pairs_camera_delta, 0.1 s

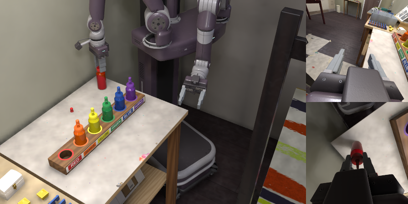R -241 -160 1636, 1 79 62, 58 50 -65, 32. L 150 4 1456, -31 77 -55, -95 -21 25, 68. Base. Camera 997, 0 -79 -62

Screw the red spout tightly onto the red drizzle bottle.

R: position x=+0 y=-4 z=-3 rotation rx=+0.2 ry=-0.3 rz=-0.3 grip=-10 | L: position x=-1 y=-3 z=-3 rotation rx=+0.1 ry=+0.0 rz=+0.0 | base forward=+0 left=+0 turn_left=+0.0
